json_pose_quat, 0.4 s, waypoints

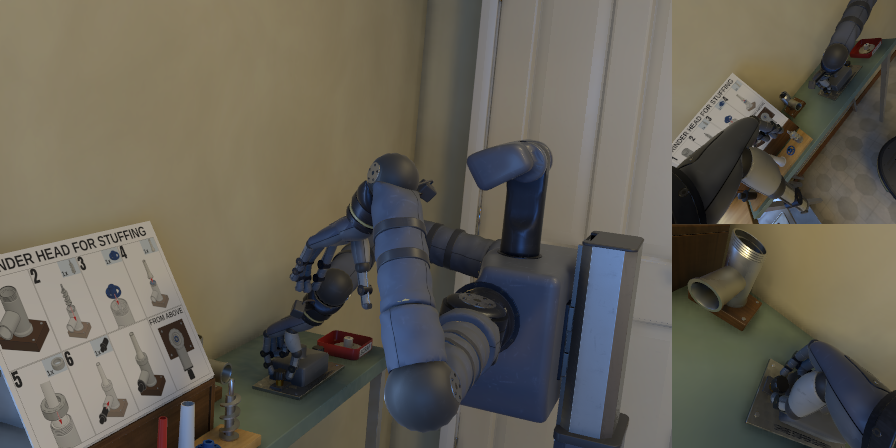R 494 61 43, 0 -1 -100, 100 -8 0, 15, tips 14 25 124, 15 67 125, 6 43 67, -10 41 60, -21 40 54. L 250 350 317, 0 0 -100, -94 34 0, 96, tips 15 12 123, 21 -106 124, 4 -106 125, -13 -107 122, -28 -104 102. Base. Camera -261 1520 669, 40 -90 -19, -91 -42 7
{"right": {"position": [0.494, 0.061, 0.043], "rotation": [0.002, 0.736, 0.677, -0.001], "gripper": 0.015, "thumb": [0.014, 0.025, 0.124], "index": [0.015, 0.067, 0.125], "middle": [0.006, 0.043, 0.067], "ring": [-0.010, 0.041, 0.060], "little": [-0.021, 0.040, 0.054]}, "left": {"position": [0.250, 0.350, 0.317], "rotation": [0.000, 0.575, -0.818, 0.002], "gripper": 0.096, "thumb": [0.015, 0.012, 0.123], "index": [0.021, -0.106, 0.124], "middle": [0.004, -0.106, 0.125], "ring": [-0.013, -0.107, 0.122], "little": [-0.028, -0.104, 0.102]}, "base": [0.000, 0.000, 0.000]}

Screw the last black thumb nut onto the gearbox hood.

{"right": {"rotation": [-0.001, 0.396, 0.918, -0.002], "thumb": [0.015, 0.028, 0.124], "index": [0.015, 0.066, 0.125], "middle": [0.006, 0.044, 0.071], "ring": [-0.010, 0.041, 0.064], "little": [-0.021, 0.039, 0.058]}, "left": {"rotation": [0.000, 0.575, -0.818, 0.001]}}
